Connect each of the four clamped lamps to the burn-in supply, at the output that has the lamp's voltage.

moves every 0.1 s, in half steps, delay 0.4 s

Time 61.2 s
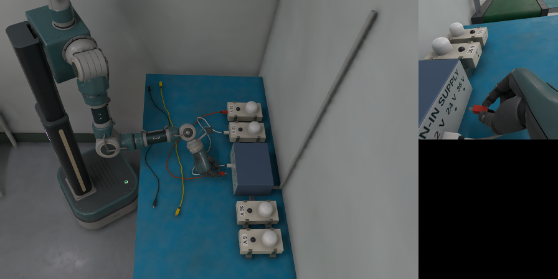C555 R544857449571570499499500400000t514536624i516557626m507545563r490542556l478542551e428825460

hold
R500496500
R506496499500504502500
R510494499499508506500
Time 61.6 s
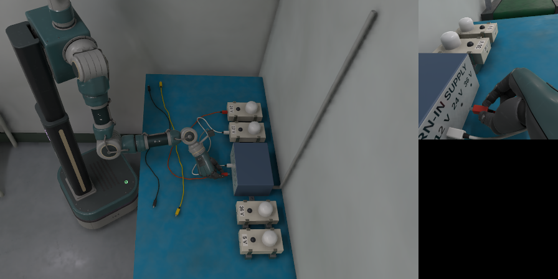C555 R545858449571570501501500400000t514537624i516557626m507545563r490542556l478542551e429825460

R514494499499510508500
R514494501499508508500
R510496501
R508498501500502500500
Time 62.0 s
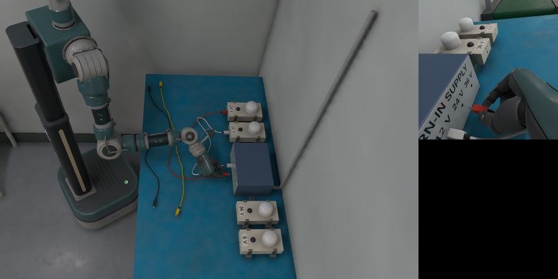C555 R546858449570571500499500400000t515536624i516557626m507545563r490543556l478542551e432825461

R506498499
R508498501
R510498503
R513498507
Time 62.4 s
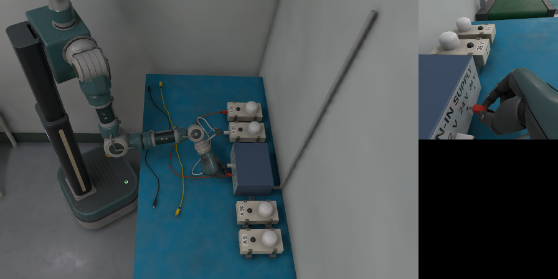C555 R549857449567574496495499400000t515536624i516557626m507545563r490543556l478542551e436825464

R515498507
R517500508
R519500508
R519500510
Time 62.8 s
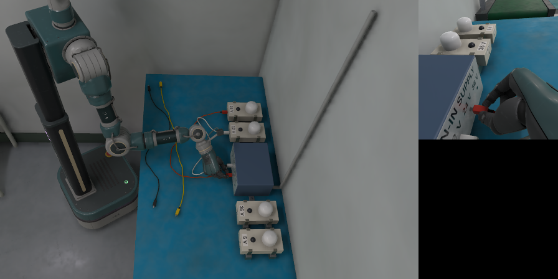C555 R551857449567574496494500400000t514537624i516557626m507545563r490543556l478542551e438825464

R517498512
R515500513
Rt510530485i507466482
R513500511
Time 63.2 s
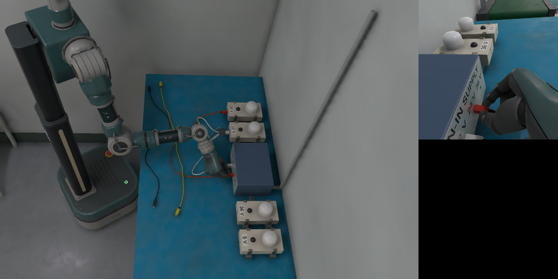C555 R552858449567574495493499400000t513537624i516558626m507545563r490543556l478542551e440824465

hold
hold
R504498502
R497498494
R495498494
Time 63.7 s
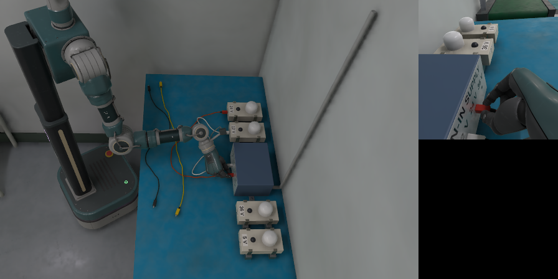C555 R553858450567574495493499400000t512539623i516559626m507545563r490543556l478542551e441824466

R496498498t508523491i505473488e497498488
R498498500t502508497i501491497
R500498500t499500500i500501500
Rt499500500i500502500
R500498500t500500499i500502500
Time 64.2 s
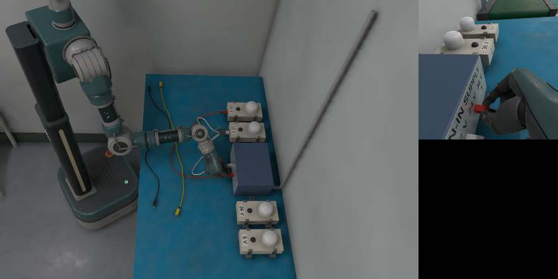C555 R552858450567574496494500400000t513538623i516559626m507545563r490543556l478542551e439824464

Rt501499499i500502500
Rt501496500i499505500m500500502r500499501l500499501
Rt502493500r500497503l500500503
Rt503493500i499503499m500499507r500498506l501498505
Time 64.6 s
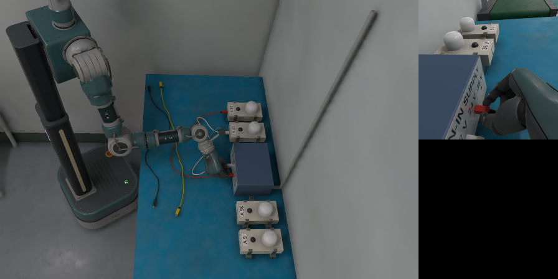C555 R553857449567574496494500400002t512535624i516560626m507545563r490543556l478542551e440824464

Rt502497500m500499504l500499503
R490488503t501500501m500499506r500500503l501498503
R478466504500498500500m500500505r500500502l501499503
R462452518500488500500m500500505r500500502
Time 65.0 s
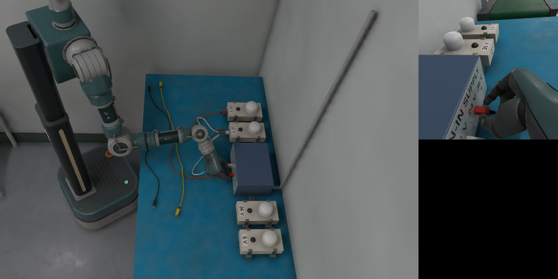C555 R553857449567574496494500400010t513530624i515565626m507545565r490540558l478541553e439824464

R446450539500476500500i500499500r500500502
R438462560500468500500r500500502l500500502e434498466
R437480578498464500500r500500502l500500501e435496468
R440496588498462500500e437494476
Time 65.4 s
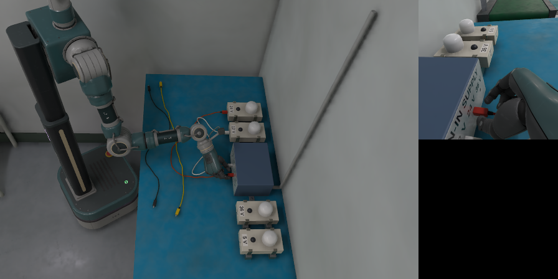C555 R550853450567574497496500400011t515528625i515566625m507543572r490540563l479539558e435825462

R440502590500462500500e442494482
R442500590500464500500e448492479
R442500588500464500500e454490478
R442500588500464500500e458488480
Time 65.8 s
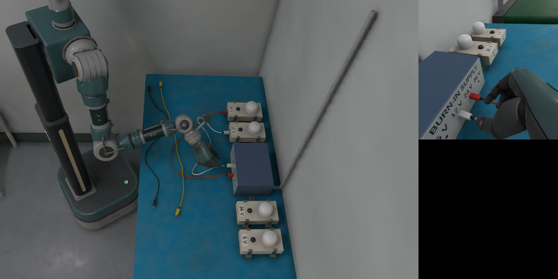C555 R538847464566574512519499402011t515529625i515565625m507543574r490540565l479539559e421824457

R442500590502462500500e464488479
R442498590500462500500e472488479
R442498590500462500500e478488480
R442500590500464500500e484488483
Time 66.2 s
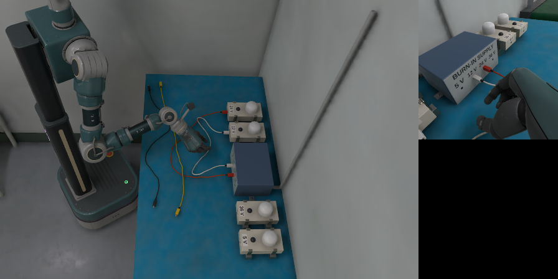C555 R525847483560574529544499410011t515529625i515565625m507543574r490540566l479539559e411822453

R442500590500464500500e490490485
R445500592500464500500e497494486
R443500592500462500500e503496490
R442500590500462500500e507498491
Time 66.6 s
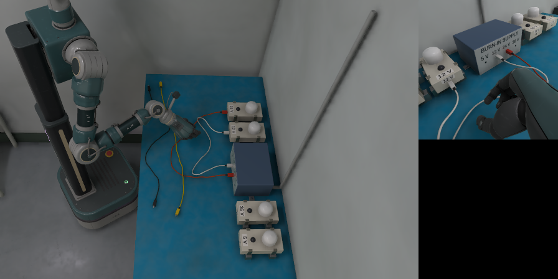C555 R513847503550574544567500425011t515529625i515565625m507543574r490540566l479539559e406820450

R444500590500462500500e514500495
R445500592502464500500e520502500
R445500592500464500500e524504504
R445500592500462500500e529508509
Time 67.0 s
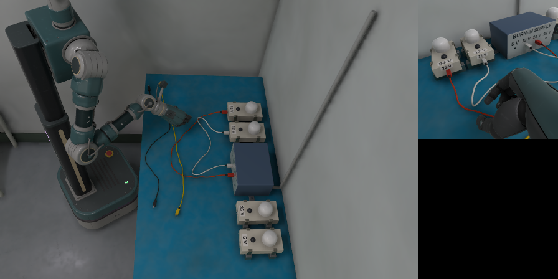C555 R501847523537574556584499446011t515529625i515565625m507543574r490540566l479539559e406820449

R445502592500462500500e533510513
R444510590500464500500e536512517
R446522588500464500500
R451536579500464502500
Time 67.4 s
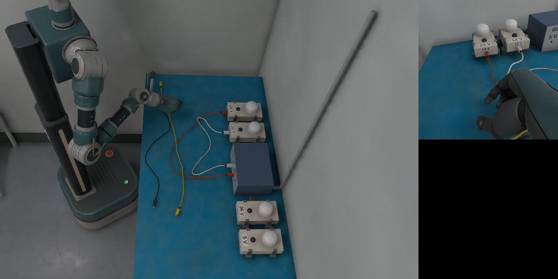C555 R488847542521574563595499470011t515529625i515565625m507543574r490540566l479539559e410821450

R460548566500464502500
R472542547500470500500
R484526526500482500500
R493512509500492500500
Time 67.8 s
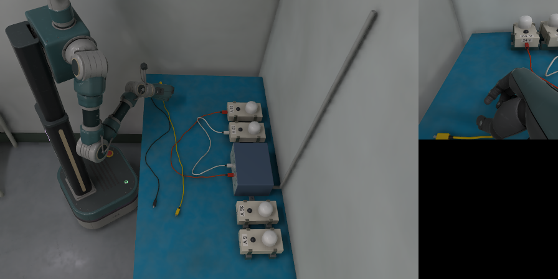C555 R476850561503574567600499496011t515529625i515565625m507543574r490540566l479539559e417824455

hold
R498500500
hold
hold
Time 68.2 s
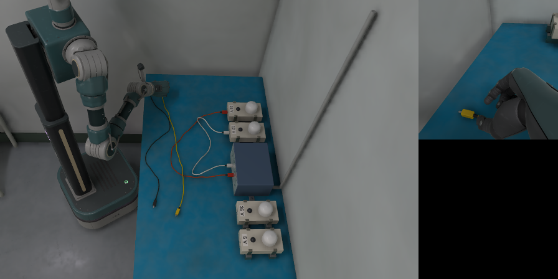C555 R471858570491574566599500514011t515529625i515565625m507543574r490540566l479539559e423824456

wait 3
R500502500
hold
hold
R498498502
R498500504
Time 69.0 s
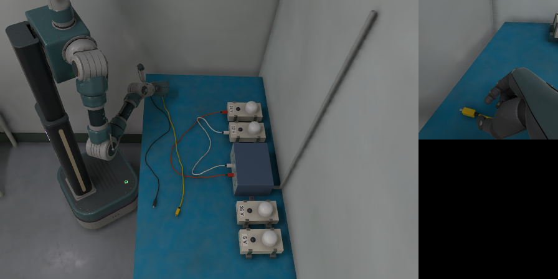C555 R471858570491574566599500514011t515529625i515565625m507543574r490540566l479539559e423824456

R497510514
R497522526
R496528537e499512532
R496532539e499510536
R497530528e497508528
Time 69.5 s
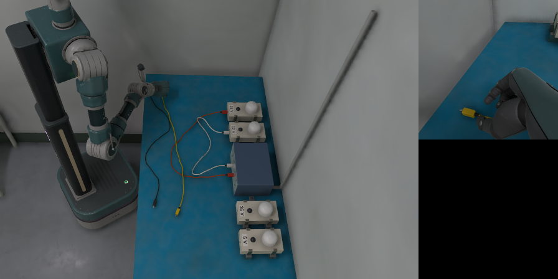C555 R471859571491574566599500514011t515529625i515565625m507543574r490540566l479539559e423824457

R498524518
R497516508
R498508502
R498506498
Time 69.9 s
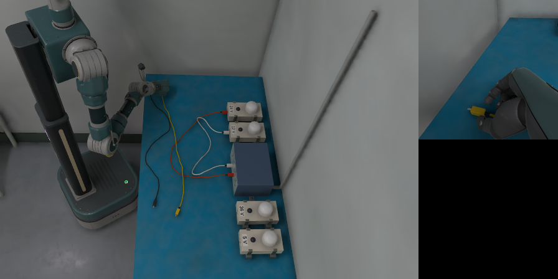C555 R471865578491574566599500514011t515529625i515565625m507543574r490540566l479539559e423827464

hold
hold
R498500500
R496496500t498503500i500498500
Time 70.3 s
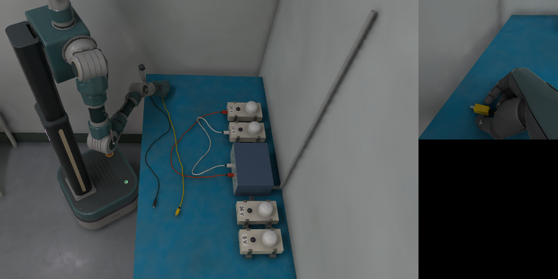C555 R471867579491574567599500514010t516529625i515565625m507543574r490540566l479539559e422827466

Rt499505500i501495500
Rt499505500
Rt500505500i500495500
Rt500505500i500495500
Rt500505500i500499500
Rt501512496i502488496m500500499r500500499l500500499
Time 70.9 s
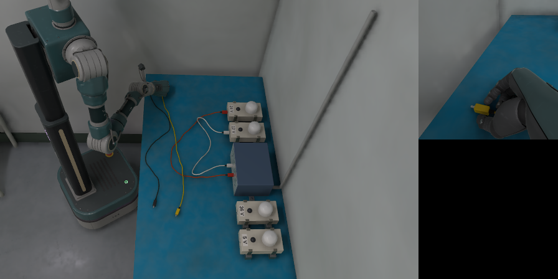C555 R470867579491574566599500514005t515533625i516562625m507543574r490540566l479539559e422827465

Rt503523490i505477490m500500497r500500497l500500497
R498496500500502500500t504532483i506468482l501500497
R498482500500506500500t504531484i507469483m500500497r500500497
R498464498500512500500t504532484i507468483m500500497r500500497l501501497
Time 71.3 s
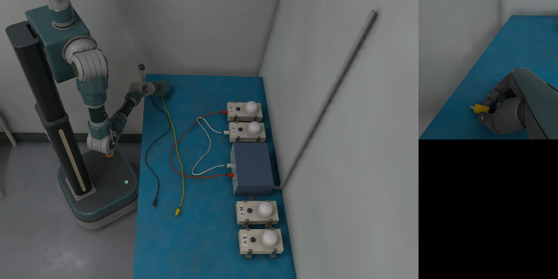C555 R470866579491574566599500514001t515536625i516560626m507543574r490540566l479539559e422827465

R499438488500520500500m500500497e471502507
R505422473500526500500m500500497r500500497l500501498e472500499
R521434446502530500500m500500497r500501497l500500498e472494481
R532460419502530498500e470488463
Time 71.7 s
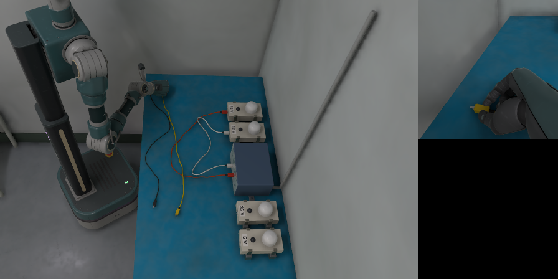C555 R470864579493574566599500511000t515537624i516558625m507544571r490540562l479539556e419827466

R541482402500530498500m500500497r500501498l500501498e469482451
R542494399500530500500e469480451
R542500399500530500500e469478455
R540500400500530498500m500501498r499501499l500501499e470478459
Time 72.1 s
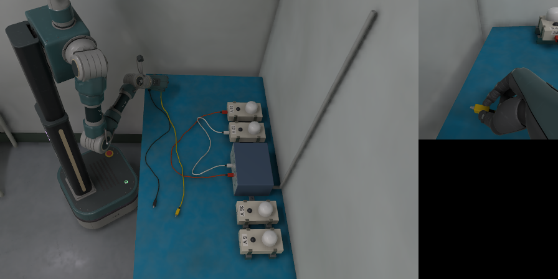C555 R474850570505574567600500492000t515537624i516558625m507544567r490540558l479540553e413826463

R542500399500530498500e472478463
R542500399500530500500e475480466
R543500401500530500500r500502499e477480472
R543500401500532498500e482482476
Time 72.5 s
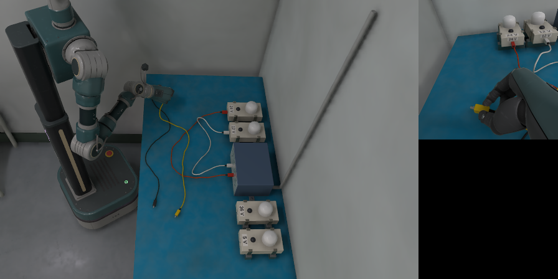C555 R484849548520574564596500471000t515537624i516558625m507544564r490541557l478541552e407822453

R545500401500532498500
R544500399500530500500
R543500401500530500500e490488483
R543500401500530498500e497490486
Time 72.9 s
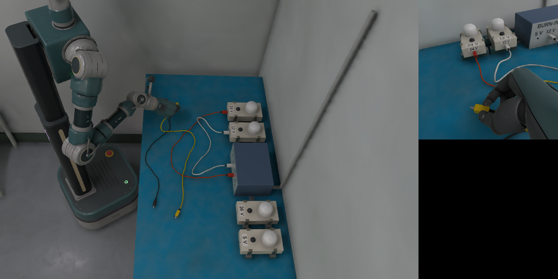C555 R493849527534573559587500451000t515537624i516558625m507545563r490543556l478542551e402817446

R545500401500530498500e499494490
R545500401500532500500e503496492
R543500401500532500500e510498495
R545498401500530500500e514502495
